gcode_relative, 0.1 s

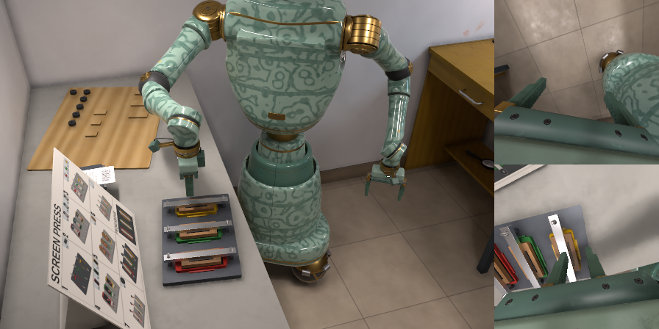R 592 -160 874, 1 -2 -100, -93 -38 0, 33. L 83 407 527, 1 0 -100, 0 -100 0, 110. Base. Camera 1544 232 1744, -77 -19 -61, -23 97 0

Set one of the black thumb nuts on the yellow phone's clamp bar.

T1 G91 G1 X-17.5 Y-20.2 Z0.7 A0.1 B-0.1 C1.1 S33.1
